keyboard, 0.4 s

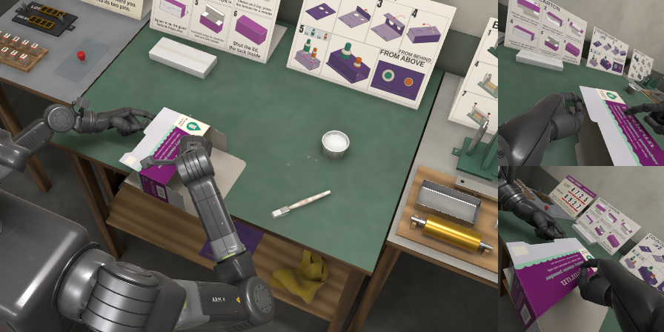R -141 1090 802, -11 98 16, -1 -17 99, 0, tips 32 78 95, 29 110 122, 5 40 64, -10 38 59, -22 37 54. L -265 1116 908, 76 52 -39, -42 -5 -90, 0, tips 33 -78 94, 28 -110 122, 5 -40 64, -10 -38 59, -22 -37 54. Base. Camera 1976, 1 81 59, 100 -1 0

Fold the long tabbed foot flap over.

L> a31 r39 s28 k2 q1 j4
